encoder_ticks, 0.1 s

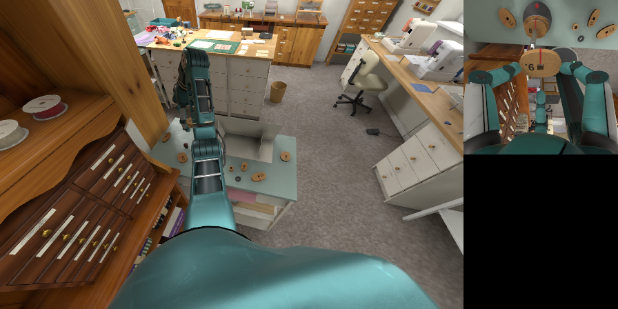R joints 15 65 76 30 -113 162, 610 -79 1120, -14 10 -99, -90 -44 9, 67, tips 0 -45 152, 38 22 152, -31 18 151. Torso joints 653. Base. Head -24 52. Camera 99 -31 1541, 56 -25 -79, -41 -91 0
2216,2784,2912,2390,758,3887,67,0,-45,152,38,22,152,-31,18,151,653,0,0,2048,1773,2641

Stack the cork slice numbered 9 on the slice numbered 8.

2215,2786,2907,2389,760,3885,53,0,-39,151,32,19,152,-32,18,151,653,0,0,2048,1773,2641
